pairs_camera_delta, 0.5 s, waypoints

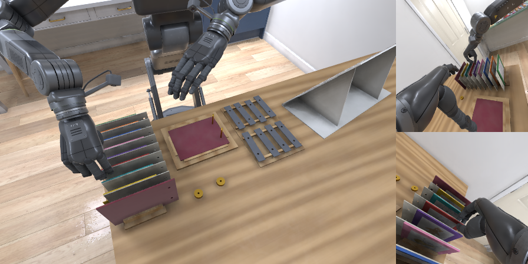R -218 88 492, 6 71 70, 40 63 -67, 0, tips 15 39 124, 23 53 125, 6 54 125, -10 40 64, -21 39 58. L -22 -117 540, -24 78 58, 49 -42 76, 96, tips 14 27 114, 21 -121 114, 4 -122 116, -13 -123 112, -29 -118 91. Base. Camera 556, 0 -62 -79

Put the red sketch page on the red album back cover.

R: position x=+0 y=-16 z=-22 rotation rx=+4.2 ry=-1.7 rz=+1.3 thumb thumb_x=+3 thumb_y=+23 thumb_z=-10 index index_x=-3 index_y=-13 index_z=-5 middle middle_x=-1 middle_y=-11 middle_z=-6 ring ring_x=+0 ring_y=+0 ring_z=-6 little little_x=+0 little_y=+0 little_z=-5 | L: position x=+0 y=+0 z=+0 thumb thumb_x=+1 thumb_y=+1 thumb_z=+0 index index_x=+0 index_y=+0 index_z=+0 middle middle_x=+0 middle_y=+1 middle_z=+0 ring ring_x=+0 ring_y=+0 ring_z=+0 little little_x=+0 little_y=-1 little_z=-1 | base forward=+0 left=+0 turn_left=+0.0
